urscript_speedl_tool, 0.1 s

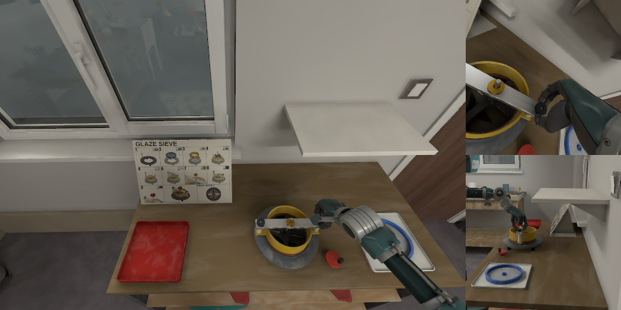R 314 674 339, 0 100 1, 6 -1 100, 26, tips 16 26 124, 24 67 125, 5 67 125, -9 41 57, -22 41 51. Base. Camera 820, 0 71 71, 100 0 0

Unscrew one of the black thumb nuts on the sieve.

speedl(in_tool([0.000, 0.000, 0.000, 0.00, 0.00, 0.00]), a=5)
rq_move(151)
set_thumb([0.000, -0.053, -0.001])
set_index([0.000, 0.078, 0.000])
set_middle([0.010, 0.077, 0.000])
set_ring([-0.010, -0.005, 0.033])
set_little([0.000, 0.000, 0.000])
set_base([0.000, 0.000, 0.00])
